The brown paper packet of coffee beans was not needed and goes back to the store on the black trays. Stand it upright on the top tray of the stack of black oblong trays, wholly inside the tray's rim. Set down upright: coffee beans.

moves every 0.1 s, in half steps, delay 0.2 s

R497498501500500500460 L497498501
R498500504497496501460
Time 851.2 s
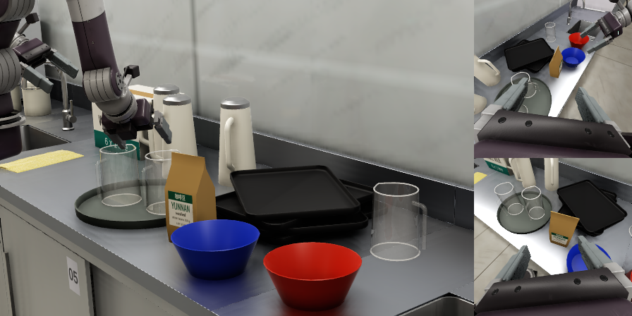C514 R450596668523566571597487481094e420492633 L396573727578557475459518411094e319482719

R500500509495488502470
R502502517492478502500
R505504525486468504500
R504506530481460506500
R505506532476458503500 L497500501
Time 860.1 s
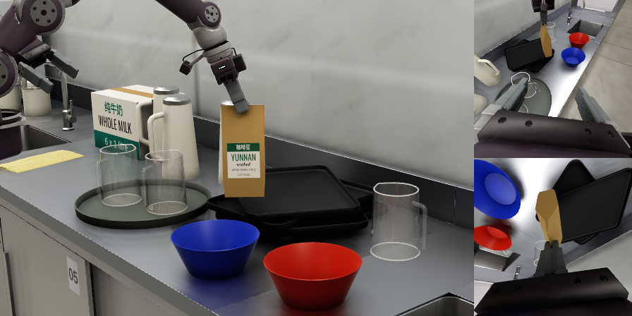C514 R508590705535594501497500600002e434506678 L397573727578557475459518411094e319482718

R558514520502480496500
R538518514501488498500
R519520506
R504512502
hold
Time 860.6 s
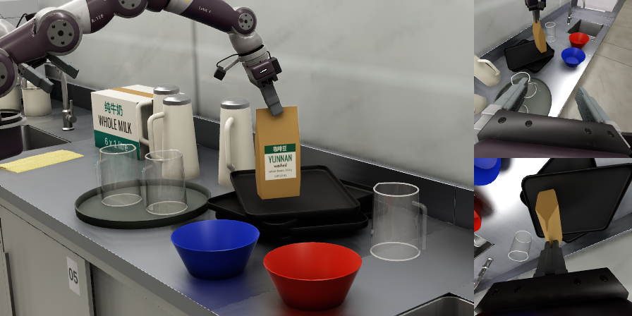C514 R525594710534594508478500597002e444522679 L397573727578557475459518411094e319482718

hold
hold
hold
hold
R496504498
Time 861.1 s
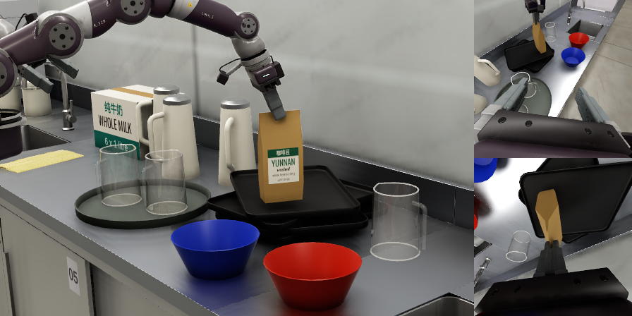C514 R525595711535593508478500597002e444523680 L397573727578557475459518411094e319482718

R496512500
R496516500
R496516500
R496512498
R496506498
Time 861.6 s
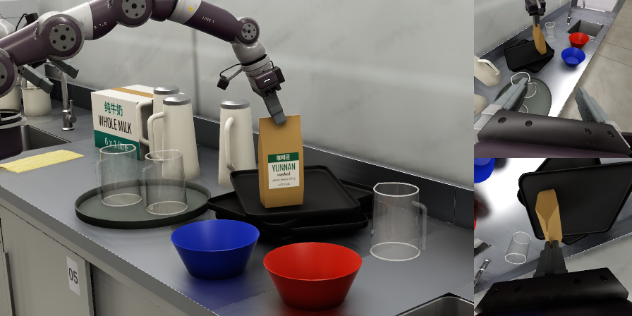C514 R525599711535593508478500597002e444525680 L397573727578557475459518411094e319482718

R496500498
hold
hold
R496498500
R496500500500500500540
R496500500500500500540
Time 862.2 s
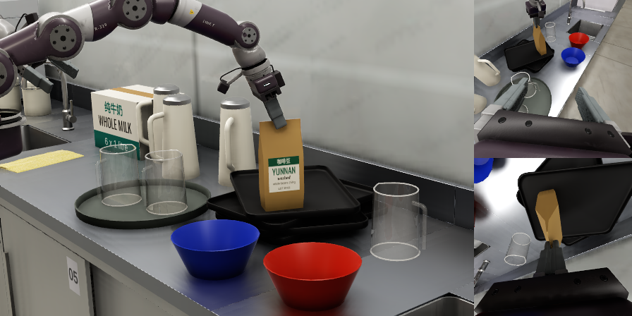C514 R525601711535593508478500597002e445525680 L396573727578557475459518411094e319482718

R496500500500500500540
R498496499501500498510
R496494498
R492484498
R486472497
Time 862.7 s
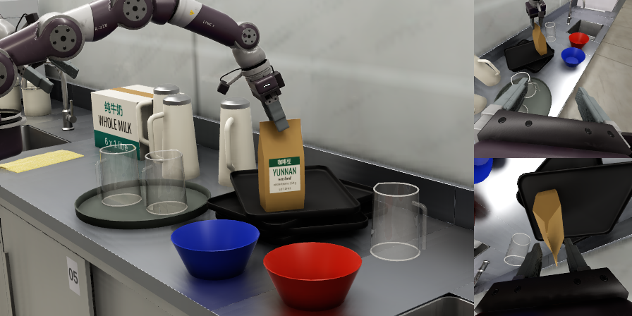C514 R525601711535593508478500597045e444525680 L397573727578557475459518411094e319482718

R476456494499500502500
R468440492
R457430488498500504500
R447432485499500506500
R445444484499500506500
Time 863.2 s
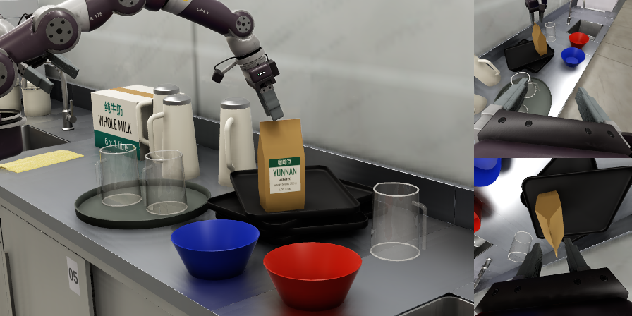C514 R520591709535593508478500598045e439512678 L397573727578557475459518411094e319482718

R450460484499500506500
R460476485
R470488488
R481496494
hold
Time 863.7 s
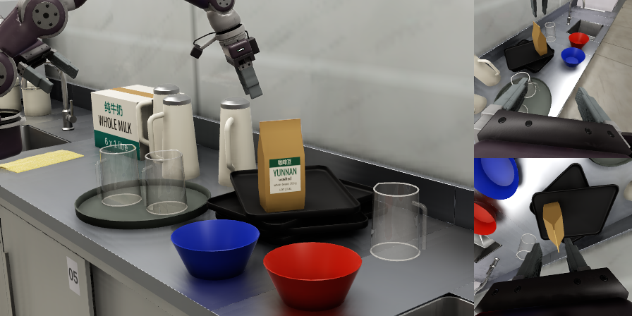C514 R508580705531595507478500597045e431500675 L396573727578557475459518411094e319482718

hold
hold
hold
hold
hold
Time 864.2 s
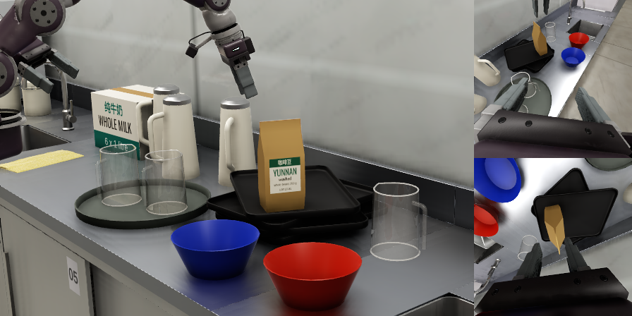C514 R507580705531595507478500598045e430500675 L397573727578557475459518411094e319482718

hold
hold
hold
hold
hold
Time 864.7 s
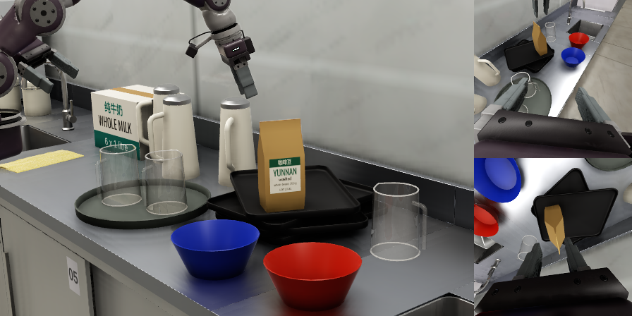C514 R507580705531595507478500598045e430500675 L397573727578557475459518411094e319482718

hold
hold
hold
hold
hold
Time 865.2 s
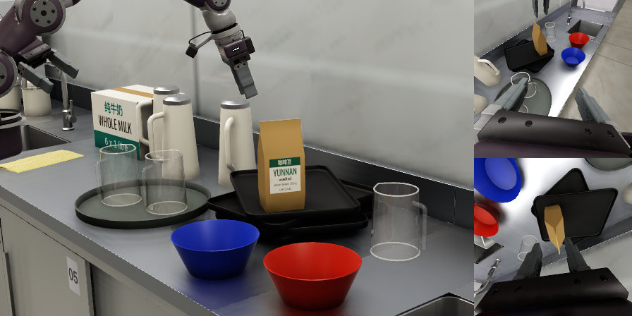C514 R507580705531595507478500598045e430500675 L397573727578557475459518411094e319482718

done
